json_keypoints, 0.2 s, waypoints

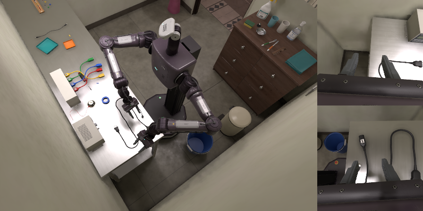R 410 105 993, -8 56 -82, 99 11 -2, 52. L 537 332 1056, 65 0 -76, 0 -100 0, 52. Base. Camera 675 623 2400, -29 -31 -91, -82 57 6
{"right": {"points": [419.3, 37.5, 1091.6, 374.6, 101.1, 993.3, 445.9, 109.0, 992.2]}, "left": {"points": [459.5, 331.8, 1147.3, 537.0, 295.8, 1055.7, 536.9, 368.0, 1055.7]}, "base": [0.0, 0.0, 0.000]}

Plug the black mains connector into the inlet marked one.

{"right": {"points": [410.6, 81.5, 1063.3, 357.4, 142.4, 967.7, 427.1, 159.6, 966.7]}, "left": {"points": [459.5, 331.6, 1147.3, 537.0, 295.6, 1055.6, 536.9, 367.8, 1055.7]}, "base": [-0.1, 0.1, 0.000]}
